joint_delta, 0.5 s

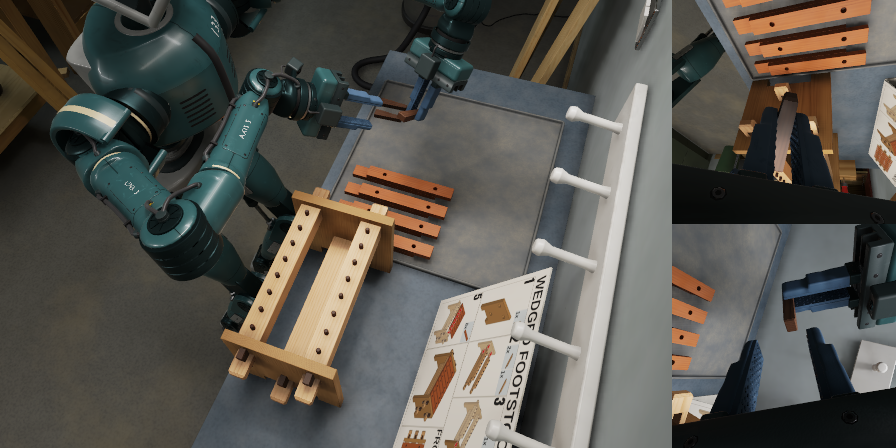R joints 109 30 -95 132 44 -66 -19, 427 34 1129, 72 49 -49, 26 47 84, 38. L joints 86 30 -65 76 109 -101 114, 497 101 1089, -23 -44 -87, 89 -46 -1, 13. Torso joints 401. Base. Camera 663 -594 1863, -24 46 -86, 93 37 -7

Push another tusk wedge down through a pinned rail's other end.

R446452480420418544495500 L500500500501500500500487 B500500500
